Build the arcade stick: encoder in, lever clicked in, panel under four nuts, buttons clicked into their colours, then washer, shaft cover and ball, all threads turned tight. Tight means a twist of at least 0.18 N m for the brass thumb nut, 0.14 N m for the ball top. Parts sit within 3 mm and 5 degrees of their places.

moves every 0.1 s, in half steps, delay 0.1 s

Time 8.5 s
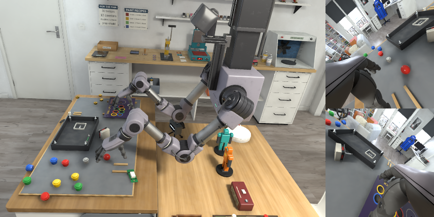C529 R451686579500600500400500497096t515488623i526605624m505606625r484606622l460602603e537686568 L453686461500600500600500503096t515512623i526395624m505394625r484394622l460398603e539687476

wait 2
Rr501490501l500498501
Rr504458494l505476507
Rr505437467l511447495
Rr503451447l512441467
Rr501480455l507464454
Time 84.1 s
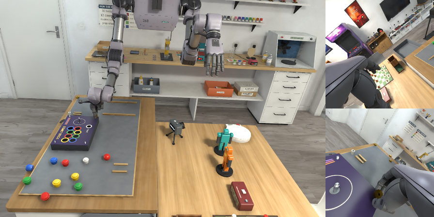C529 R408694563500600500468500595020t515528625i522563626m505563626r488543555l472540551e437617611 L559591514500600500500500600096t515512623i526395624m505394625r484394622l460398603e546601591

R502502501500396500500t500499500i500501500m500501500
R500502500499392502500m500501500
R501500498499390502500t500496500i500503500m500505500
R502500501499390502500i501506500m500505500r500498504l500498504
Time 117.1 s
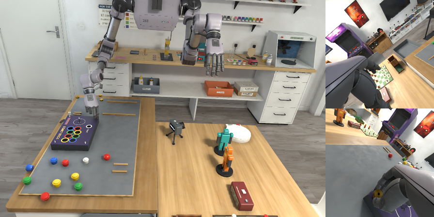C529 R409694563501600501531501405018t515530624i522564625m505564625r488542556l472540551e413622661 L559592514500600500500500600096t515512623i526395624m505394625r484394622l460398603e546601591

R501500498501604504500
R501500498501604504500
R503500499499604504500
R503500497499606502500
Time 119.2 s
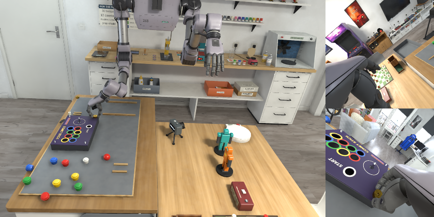C529 R409694563500600500402500481022t516528625i522566625m505565626r488543555l472541551e444626646 L559592514500600500500500600096t515512623i526395624m505394625r484394622l460398603e546601591

R500500500500396500500t499495500i500504500m500505500r500499503l500499502
R499500504498394499500r500497506l501498505
R501500504499398497500t499498500i500501500r500497507l501498506
R499500502499396497500r500499506l500498505
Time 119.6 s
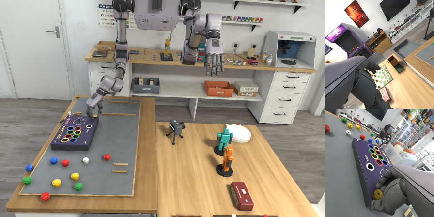C529 R409694564500600501443501418031t515524625i522569625m505570626r489540561l473538556e435626661 L559592514500600500500500600096t515512623i526395624m505394625r484394622l460398603e546601591

R498500499499396497500r500500504l500499503
R498498499499398497500r500500503l500500502
R500498500499396497500
R500500500499396497500
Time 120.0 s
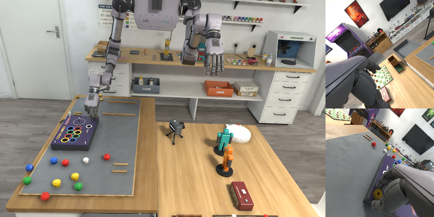C529 R409695564499600501517501401031t515524625i522569625m505570626r489540566l473538559e417623663 L559592514500600500500500600096t515512623i526395624m505394625r484394622l460398603e546601591

R500498500501396498500
R501498498501396498500
R501498498501396496500
R500498500501402496500
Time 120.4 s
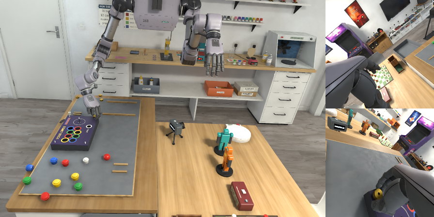C529 R409695564498600500575501434031t515524625i522569625m505570626r489540566l473538559e406620654 L559592514500600500500500600096t515512623i526395624m505394625r484394622l460398603e546601591

R501496498501438496500
hold
hold
hold
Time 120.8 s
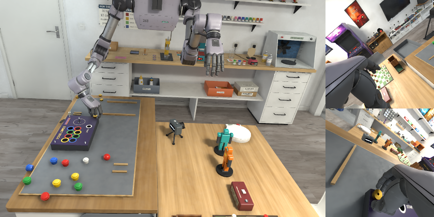C529 R409694563500600500594500465031t515524625i522569625m505570626r489540566l473538559e404618642 L559592514500600500500500600096t515512623i526395624m505394625r484394622l460398603e546601591

Rt500504500i500498500m500497500
Rt500507500i499495500m500494500
Rt500507500i499495500
Rt500506500i499494500m500494500
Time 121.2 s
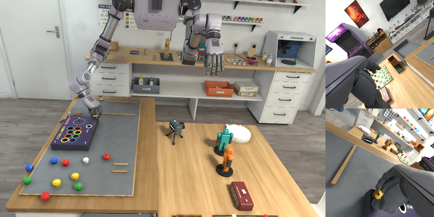C529 R409694563500600500594500465021t515528625i522565626m505565626r489540566l473538559e404618642 L559592514500600500500500600096t515512623i526395624m505394625r484394622l460398603e546601591

R500500500500502500500t500501499i499494500m500494500
Rt500504498i500498499m500499499
R499500502500502500500t503527491i499489496m500490495r500500499l500500499
R499500502500502500500t506546477i498479491m500481489r500500497l500500497
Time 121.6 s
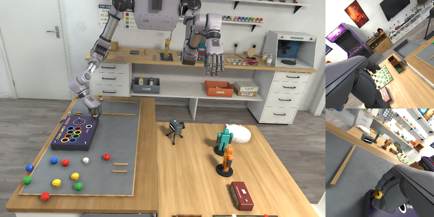C529 R409694563500600500593500464019t515529625i522563626m505563626r489540566l473538559e404618642 L559592514500600500500500600096t515512623i526395624m505394625r484394622l460398603e546601591

R500500500500506500500t510555463i498470486m500473484
R502500501500512500500i498470485r500500497l500500498
R502498501500514500500m500473484r500500497l500500498
R503498499500512500500t513552464i497470485l500500498
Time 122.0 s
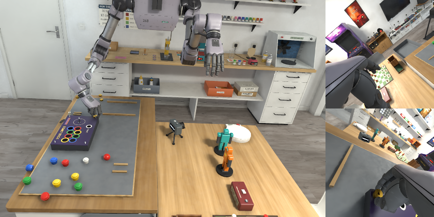C529 R409694564500600500590500457014t510533624i522563625m505562625r489540562l473538556e404618644 L559592514500600500500500600096t515512623i526395624m505394625r484394622l460398603e546601591

R503498499500512500500t514552464r500500497l500500498
R503498499500514500500
R501498498500514500500t516552464r500501497l500501498
R501498498500514500500
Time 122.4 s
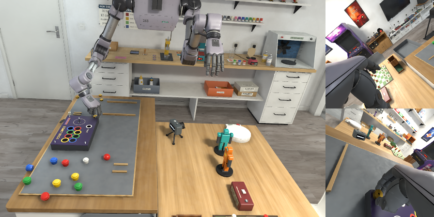C529 R409694564500600500586500449014t508533623i522562625m505562625r488541558l473538553e404619647 L559592514500600500500500600096t515512623i526395624m505394625r484394622l460398603e546601591

R501498498500514500500t518552463m500472483r500501498l500501498
R501498498500514500500
R501498498500514500500
R501498498499514502500t518553463r500502499l500501499
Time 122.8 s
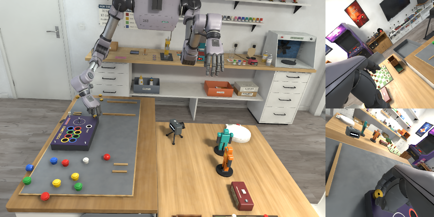C529 R409694564500600501580500440014t509533624i522562625m505562625r488541556l472539552e404619649 L559592514500600500500500600096t515512623i526395624m505394625r484394622l460398603e546601591

R501498498497514501500
R500498500498514499500
R500498500500514500500
R501500498500514500500t518553462
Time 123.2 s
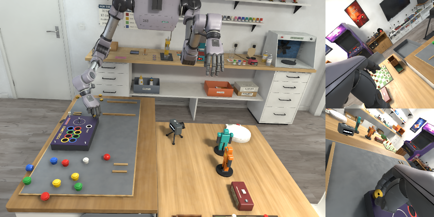C529 R409694564500600500575500434014t510533624i522562625m505562625r488543556l472540551e404619652 L559592514500600500500500600096t515512623i526395624m505394625r484394622l460398603e546601591

R501500498500514500500
R502498501500516500500
R502500501500516500500
R502500501500514500500
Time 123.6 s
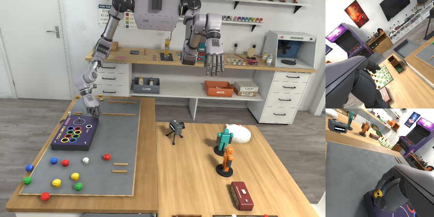C529 R409694563500600500567500426014t512532624i522562625m505561625r488543556l472540551e405619654 L559592514500600500500500600096t515512623i526395624m505394625r484394622l460398603e546601591

R502498501500514500500
R502500501500516500500
R502500501500516500500t517554462i498470485m500474484
R502498501500516500500
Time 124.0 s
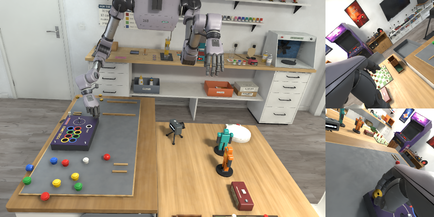C529 R409694563500600500559500419014t512532624i522562625m505561625r488543556l472540551e407620656 L559592514500600500500500600096t515512623i526395624m505394625r484394622l460398603e546601591

R502500501500516500500
R504500501500514500500
R504500501500514500500
R504500501500516500500
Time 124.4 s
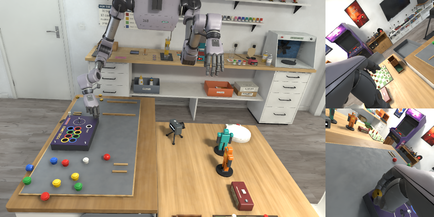C529 R409694563500600500551500414015t513532624i522562625m505561625r488543556l472540551e408620658 L559592514500600500500500600096t515512623i526395624m505394625r484394622l460398603e546601591

hold
hold
Rt517554461
hold
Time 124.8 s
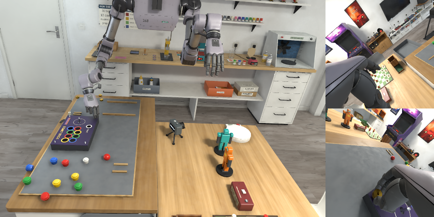C529 R409694563500600500548500412015t513532624i522563625m505561625r488543556l472540551e409621659 L559592514500600500500500600096t515512623i526395624m505394625r484394622l460398603e546601591

R504500501501504498500
R504500501501510498500
R504500501500516500500
R504500501500518500500
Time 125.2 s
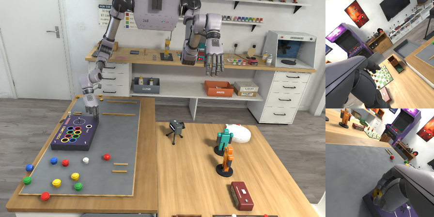C529 R409694563500600500545500411015t514532624i522563625m505561625r488543556l472540551e409621659 L559592514500600500500500600096t515512623i526395624m505394625r484394622l460398603e546601591

R504500501500518500500
hold
Ri498468484m500475485
R506498502501504498500
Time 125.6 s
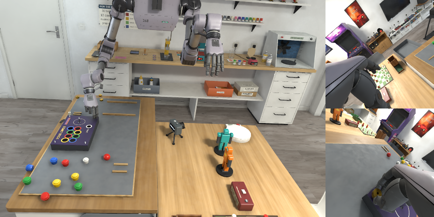C529 R408694563500600500538500407014t514532624i522563625m505560625r488543556l472540551e411621660 L559592514500600500500500600096t515512623i526395624m505394625r484394622l460398603e546601591

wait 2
Rt514544475i498475489m500480489
Rt505517495i499491497m500493497
Rt500499500i500501500m500501500
hold
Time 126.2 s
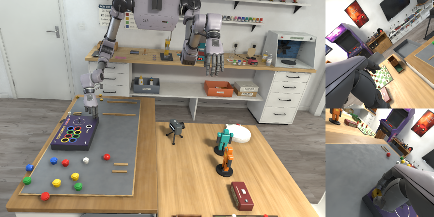C529 R409694563500600500537500407017t513530625i522564625m505562625r488543556l472540551e411621661 L559591514500600500500500600096t515512623i526395624m505394625r484394622l460398603e546601591

R506502502500502500500i500501500
Rt502501499i500501500m500500499
Rt502500499i500503500m500502499
Rt503495499i501506500m500507500r500499503l500499502
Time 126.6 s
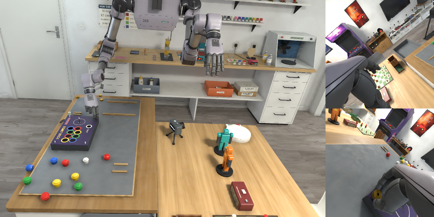C529 R409694563500600500536500407022t513528624i522566625m505564625r488543556l472540551e412621661 L559592514500600500500500600096t515512623i526395624m505394625r484394622l460398603e546601591

Rt503492500i501509500m500511500r500497506l501498505
Ri501506500m500508500r500497507l501498506
Rt500498500i500502500m500502500r500499506l500499505
Rt499501500i500499500r500500504l500500504
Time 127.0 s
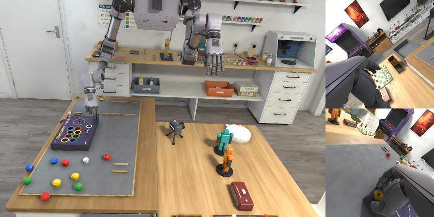C529 R409694563500600500536500407038t516521624i523574625m505573625r489540562l473538556e412621661 L559592514500600500500500600096t515512623i526395624m505394625r484394622l460398603e546601591

R500496500i500498500
R499476502i500498500r500500502
R497458508500498500500
R495462534500484500500
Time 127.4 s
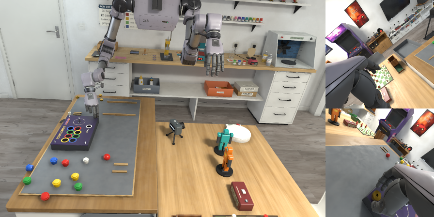C529 R409690564500600500536500407035t515522624i523572625m505572625r489540566l473538559e410620663 L559592514500600500500500600096t515512623i526395624m505394625r484394622l460398603e546601591

R493478563500470500500
R492492580500462500500
R491502582500462500500
R492508580501462498500
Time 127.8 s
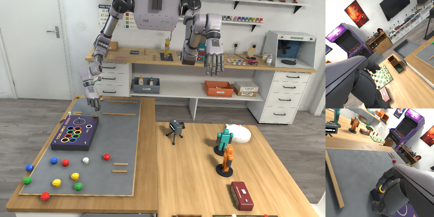C529 R408687579499600500558500419035t515522624i523572625m505572625r489540566l473538559e398612674 L559592514500600500500500600096t515512623i526395624m505394625r484394622l460398603e546601591

R491510582501460498500
R491512583501460498500
R491512582501462498500
R491512582500462500500
